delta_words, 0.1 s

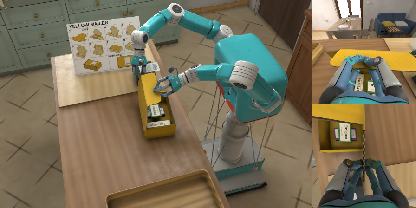R -112 1168 1265, -6 89 -45, -82 21 53, 0, tips 0 -8 122, 6 0 123, 0 6 123, -8 0 122. L -22 1090 1092, -93 30 -22, -37 -67 64, 0, tips 0 4 122, 6 0 122, 0 -10 120, -10 0 120. Base. Camera 1329, -1 73 68, 100 2 0

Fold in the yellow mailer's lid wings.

R right 1 up 1 near 2 tipaway 0 close 1t500524480i462503461m500461458r537503462 L left 3 up 12 away 1 tipaway 2 tipright 9 close 1t501473476i464500462m500531470r530500473
